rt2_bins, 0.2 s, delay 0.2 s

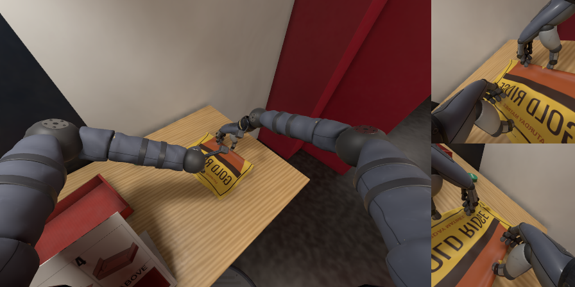R 640 -46 843, -10 10 -99, 59 81 3, 50, tips 15 15 124, 21 79 126, 4 79 125, -13 80 122, -27 82 109. L 534 62 843, 7 -11 -99, -95 -32 -3, 50, tips 15 -14 124, 21 -80 125, 4 -79 125, -13 -80 121, -28 -81 109. Base. Head 0 49. Camera 128 0 1440, 66 0 -75, 0 -100 0

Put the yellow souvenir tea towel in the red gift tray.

0 127 129 120 128 128 128 123 128 128 128 128 128 128 128 128 128 128 128 128 128 128 128 128 128 120 128 128 128 122 128 128 128 128 128 128 128 128 128 128 128 128 128 128 128 128 128 128 128 128
